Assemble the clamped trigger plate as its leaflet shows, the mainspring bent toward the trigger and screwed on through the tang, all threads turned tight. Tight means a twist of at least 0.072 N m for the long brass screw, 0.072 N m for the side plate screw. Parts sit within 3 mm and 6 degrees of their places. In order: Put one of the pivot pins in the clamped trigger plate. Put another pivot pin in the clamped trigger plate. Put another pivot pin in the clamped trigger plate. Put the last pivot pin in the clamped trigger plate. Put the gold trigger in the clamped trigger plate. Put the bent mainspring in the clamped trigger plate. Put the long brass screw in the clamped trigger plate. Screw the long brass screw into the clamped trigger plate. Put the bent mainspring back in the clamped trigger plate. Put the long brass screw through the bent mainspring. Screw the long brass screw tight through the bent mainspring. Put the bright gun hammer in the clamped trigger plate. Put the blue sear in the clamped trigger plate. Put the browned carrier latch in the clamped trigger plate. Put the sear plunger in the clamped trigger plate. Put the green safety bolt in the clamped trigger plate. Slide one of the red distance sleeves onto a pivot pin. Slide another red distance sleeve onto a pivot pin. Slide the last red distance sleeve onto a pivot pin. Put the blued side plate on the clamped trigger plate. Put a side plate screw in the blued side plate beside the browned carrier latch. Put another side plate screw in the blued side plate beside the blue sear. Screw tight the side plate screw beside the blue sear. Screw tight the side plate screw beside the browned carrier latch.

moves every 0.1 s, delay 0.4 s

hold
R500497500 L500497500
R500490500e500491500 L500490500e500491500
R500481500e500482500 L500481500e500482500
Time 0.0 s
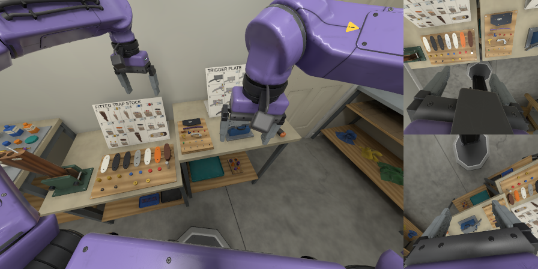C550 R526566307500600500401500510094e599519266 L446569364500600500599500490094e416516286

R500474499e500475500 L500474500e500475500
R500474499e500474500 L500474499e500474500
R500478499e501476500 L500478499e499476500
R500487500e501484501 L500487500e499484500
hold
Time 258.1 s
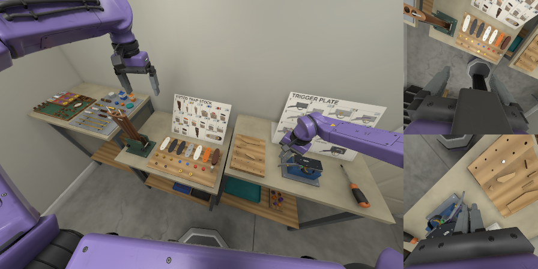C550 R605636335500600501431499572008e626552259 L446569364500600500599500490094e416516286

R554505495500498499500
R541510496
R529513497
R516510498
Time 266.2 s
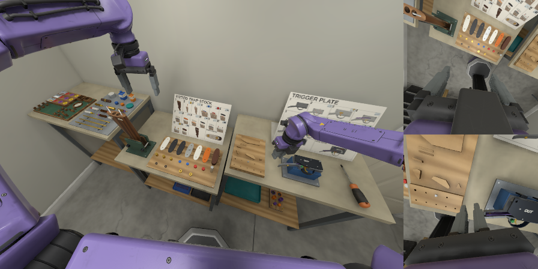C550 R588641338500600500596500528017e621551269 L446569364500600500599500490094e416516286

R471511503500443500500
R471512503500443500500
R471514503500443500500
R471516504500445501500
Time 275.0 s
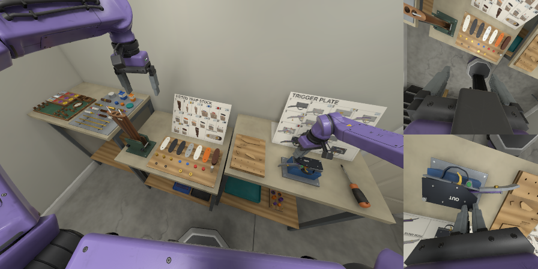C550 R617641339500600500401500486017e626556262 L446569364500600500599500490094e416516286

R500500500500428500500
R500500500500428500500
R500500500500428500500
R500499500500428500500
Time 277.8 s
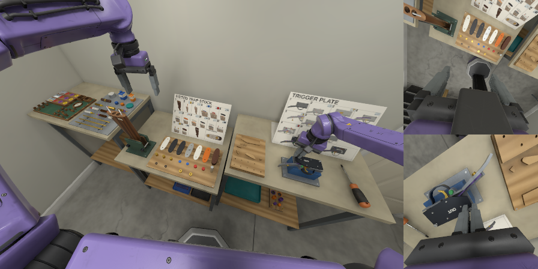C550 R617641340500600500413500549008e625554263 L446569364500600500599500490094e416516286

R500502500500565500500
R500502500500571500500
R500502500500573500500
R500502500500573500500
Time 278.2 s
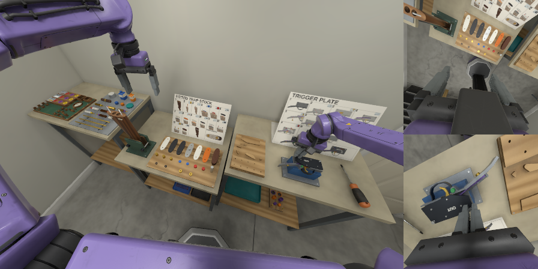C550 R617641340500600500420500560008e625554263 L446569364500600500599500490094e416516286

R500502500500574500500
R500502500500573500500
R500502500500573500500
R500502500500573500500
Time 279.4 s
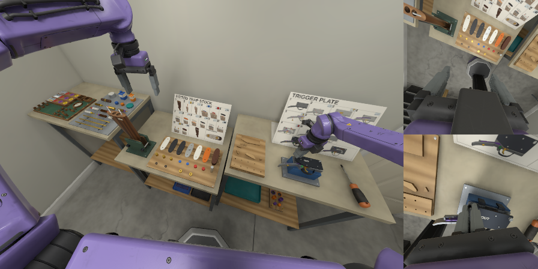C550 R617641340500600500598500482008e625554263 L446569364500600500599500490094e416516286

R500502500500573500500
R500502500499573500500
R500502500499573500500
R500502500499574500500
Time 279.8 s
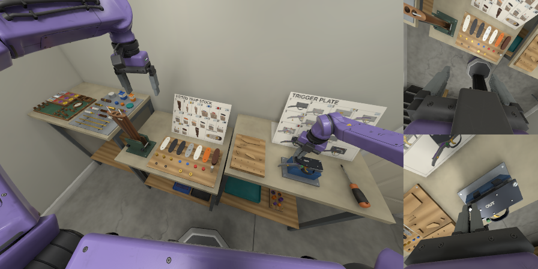C550 R617641340500600500559500419008e626555262 L446569364500600500599500490094e416516286

R500502500500574500500
R500502500500573500500
R500502500500573500500
R500502500500569500500
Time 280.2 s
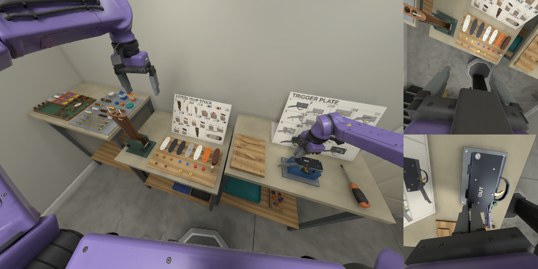C550 R617641340500600500476500403008e626555262 L446569364500600500599500490094e416516286

R500502500500550500500
hold
hold
hold
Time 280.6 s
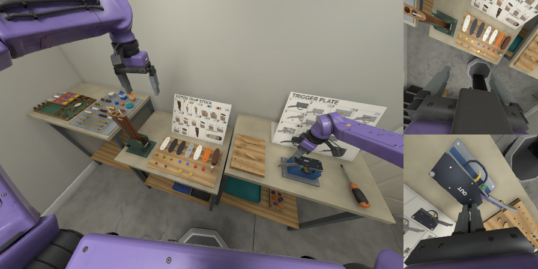C550 R617641340500600500407500465008e626556262 L446569364500600500599500490094e416516286

hold
R500501499500501501510
R500500499500497501506
R500499500500477500500
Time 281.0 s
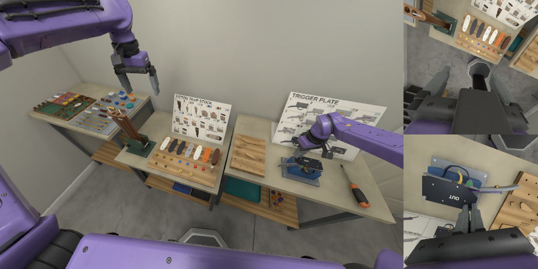C550 R617641340501600500401501486008e626556262 L446569364500600500599500490094e416516286

R500498500500453500500
R500499500500436500500
R500499500500430500500
R500500500500429500500
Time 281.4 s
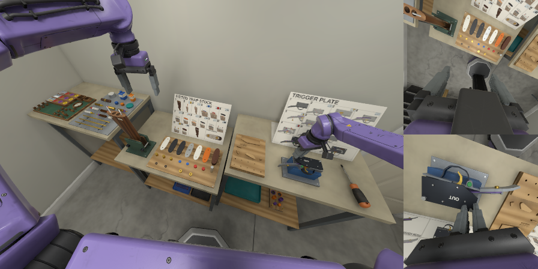C550 R617641340500600500404500472014e626556262 L446569364500600500599500490094e415516286

R500500500500428500500
R500500500500428500500
R500500500500428500500
R500500500500428500500
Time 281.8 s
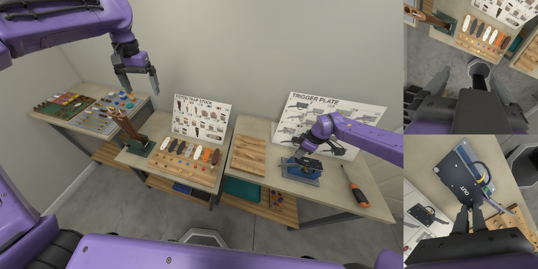C550 R617641340500600500447500415014e626556262 L446569364500600500599500490094e416516286

R500500500500428500500
R500500500500428500500
R500500500500428500500
R500500500500428500500
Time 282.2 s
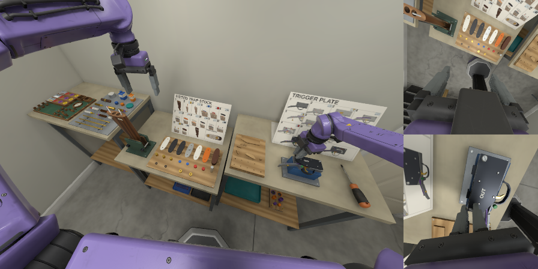C550 R617641340500600500541500409014e626555262 L446569364500600500599500490094e416516286

R500500500500428500500
R500500500500428501500
R500500500500428501500
R500500500500428500500
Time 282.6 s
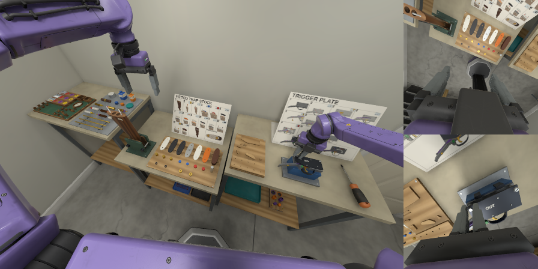C550 R617641340500600500596500472014e625555263 L446569364500600500599500490094e416516286

R500500500500428500500
R500499500500428500500
R500499500500428501500
R500499500500428501500
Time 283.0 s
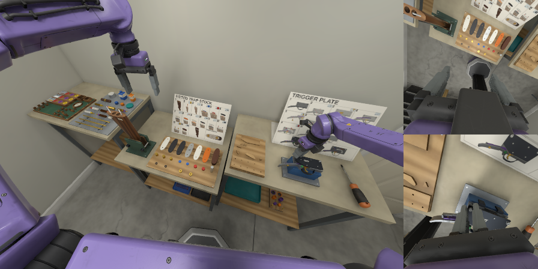C550 R617641340500600500589500546014e625554263 L446569364500600500599500490094e416516286

R500500500500428500500
R500500500500428500500
R499500500500428500500
R499501500500428500500
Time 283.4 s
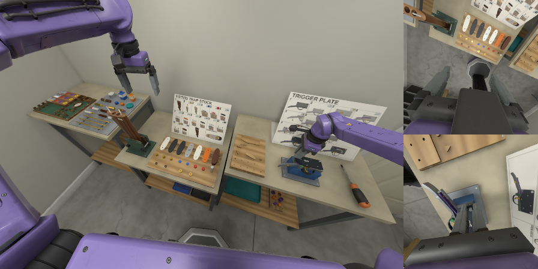C550 R617641340500600500511500599014e625554263 L446569364500600500599500490094e416516286

R500502500500432500486
R500502499500452500500
R500501499500475500500
hold
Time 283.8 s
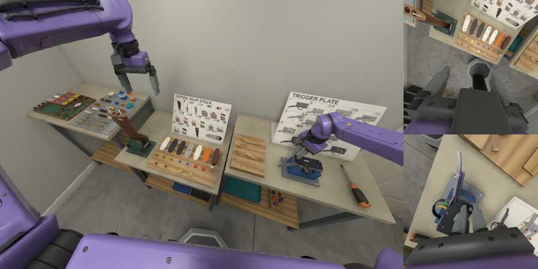C550 R617641340500600500432500573014e625554263 L446569364500600500599500490094e416516286

R500501500500503500500
R500501500500524500500
R500501500500548500500
R500501500500565500500
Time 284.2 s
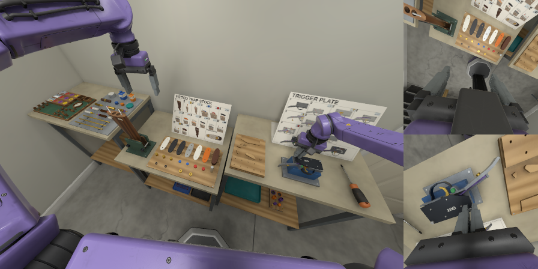C550 R617642340500600500412500547008e625554263 L446569364500600500599500490094e416516286

R500501500500571500500
R500501500500572500500
R500501500500572500500e499499501
R500501500500572500500
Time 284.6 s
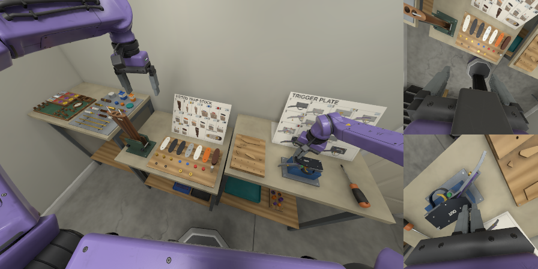C550 R617642340501600500441500581008e625554263 L446569364500600500599500490094e416516286

R500501500500572500500
R500501500500572500500
R500501500500572500500
R500501500501572500500
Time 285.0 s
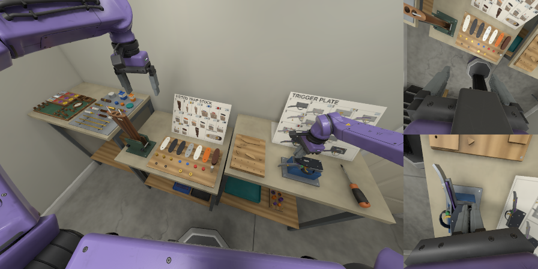C550 R617642340500600500524500597008e625554263 L446569364500600500599500490094e416516286

R500501500501573500500
R500501500500572500500
R500501500500572500500
R500501500500572500500
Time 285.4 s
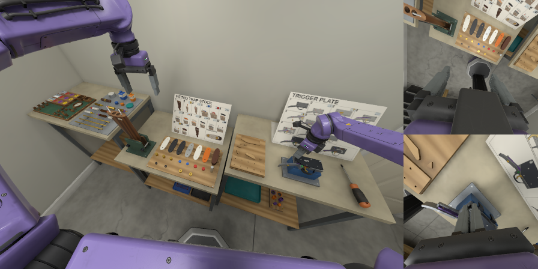C550 R617642340500600500589500545008e625554263 L446569364500600500599500490094e416516286

R500501500500572500500
R500502500500572500500
R500502500500572500500
R500502500500572500500
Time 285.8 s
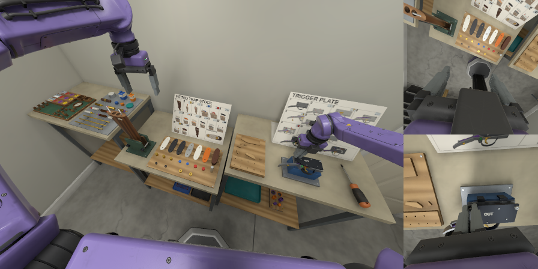C550 R617642340500600500587500451008e626555262 L446569364500600500599500490094e416516286

R500502500499572500500
R500502500499572500500
R500502500500572500500
R500502500500572500500
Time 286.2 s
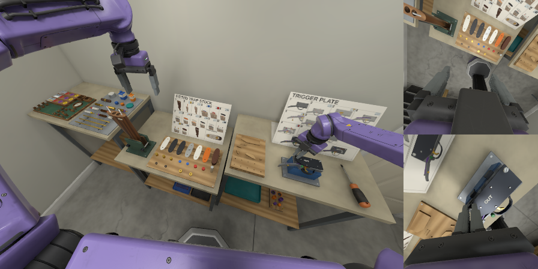C550 R617642340500600500529500404008e626555262 L446569364500600500599500490094e416516286

R500502500500572500500e500500500
R500502500500572500500
R500502500500568500500
R500502500500548501500
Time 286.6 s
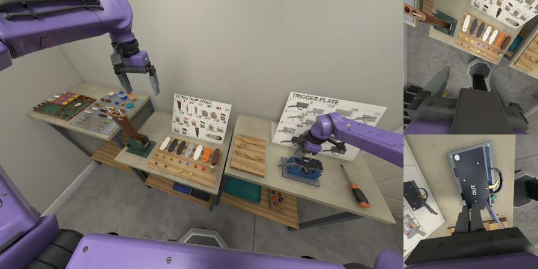C550 R617642340500600500445500416008e626556262 L446569364500600500599500490094e416516286

R500502500500525501500
hold
hold
hold
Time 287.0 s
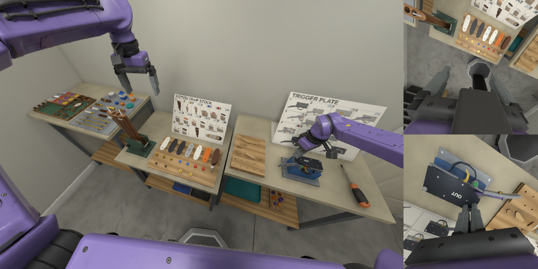C550 R617642340500600500401500483008e626556262 L446569364500600500599500490094e416516286

R500500500499500500510
R500499500500496500506
R500498500500475500500
R500498500500452500500
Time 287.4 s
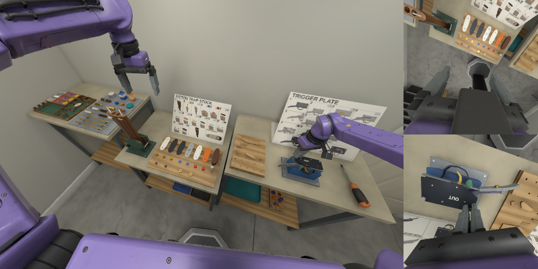C550 R617642340500600500401500487008e626556262 L446569364500600500599500490094e416516286

R500499499500436500500
R500499500500430500500
R500500500500428500500
R500500500500428500500
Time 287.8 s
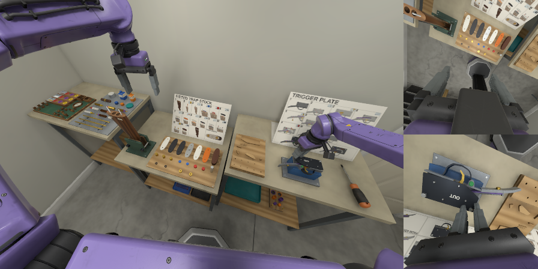C550 R617642340500600500407500463018e626556262 L446569364500600500599500490094e416516286

R500500500500428500500
R500500500500428500500
R500500500500428500500
R500500500500428500500
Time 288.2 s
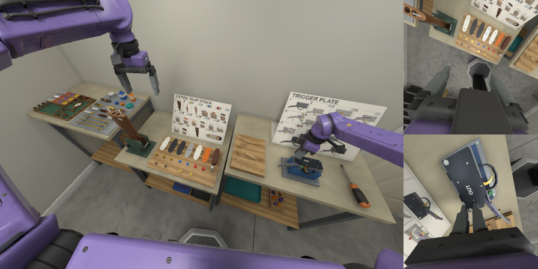C550 R617642340500600500477500403014e626555262 L446569364500600500599500490094e416516286

R500499500500428500500
R500500500500428500500
R500500500500428500500
R500500500500428501500
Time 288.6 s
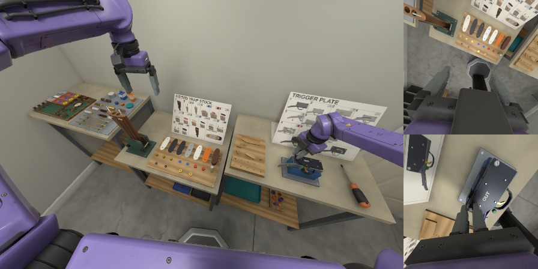C550 R617641340500600500559500420014e625555263 L446569364500600500599500490094e416516286

R500500500500428501500
R500500500500428501500
R500500500500428500500
R500500500500428500500
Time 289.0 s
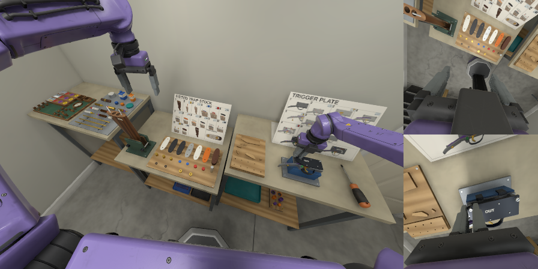C550 R617641340500600500600500494014e625554263 L446569364500600500599500490094e416516286

R500500500500428500500
R499499500500428500500
R500499500500428501500
R500499500500428501500
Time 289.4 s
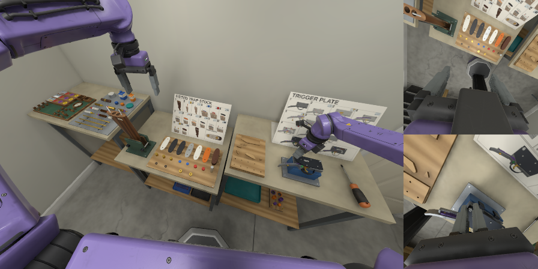C550 R617642340500600500569500572014e625554263 L446569364500600500599500490094e416516286

R500500500500428501500
R500500500500428500500
R500501499500428500500
R500502499500432500486
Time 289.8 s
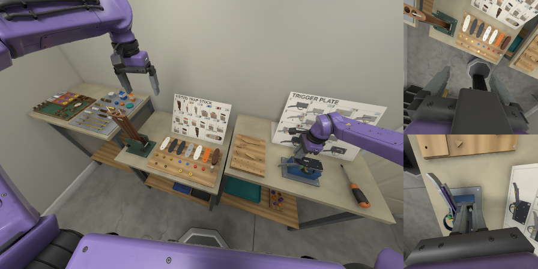C550 R617641340500600500500500600014e625554263 L446569364500600500599500490094e416516286

R500502500500452500500
R500501500500475500500
hold
R500501500500503500500
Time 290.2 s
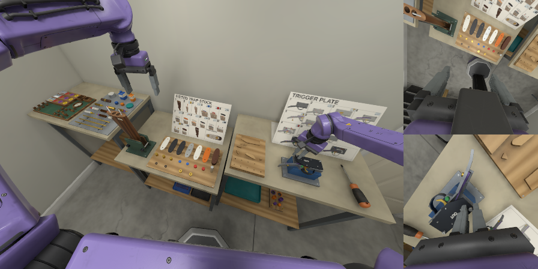C550 R617642340500600500419500559008e625554263 L446569364500600500599500490094e416516286

R500501500500524500500
R500501500500548500500
R500501500500565500500
R500501500500571500500
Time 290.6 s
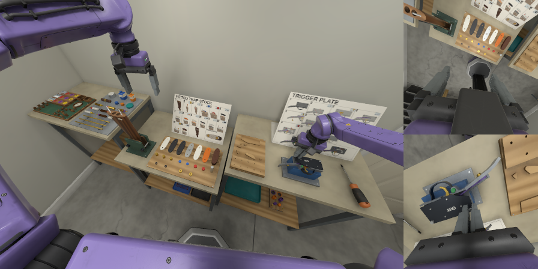C550 R617642340500600500413500550008e625554263 L446569364500600500599500490094e416516286

R500502500500572500500
R500502500500572500500e499498501
R500502500500573500500
R500502500500573500500
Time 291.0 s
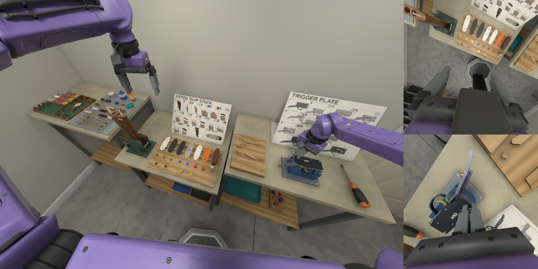C550 R617642340500600500460500592008e625554263 L446569364500600500599500490094e416516286

R500502500500573500500
R500502500500573500500
R500502500500573500500
R500502500500573500500
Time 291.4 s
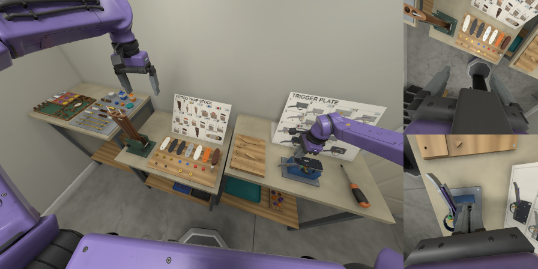C550 R617642340500600500553500585008e625554263 L446569364500600500599500490094e416516286

R500502500500573500500
R500502500500573500500
R500502500500573500500
R500502500500572500500
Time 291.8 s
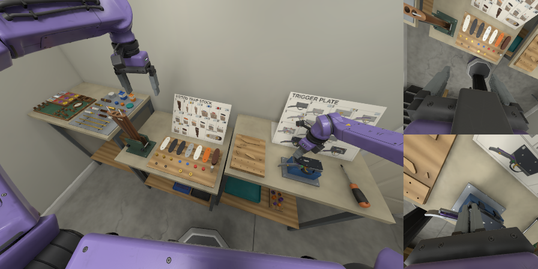C550 R617642340500600500599500514008e625554263 L446569364500600500599500490094e416516286

R500502500500572500500
R500502500500573500500
R500502500500573500500
R500502500500573500500
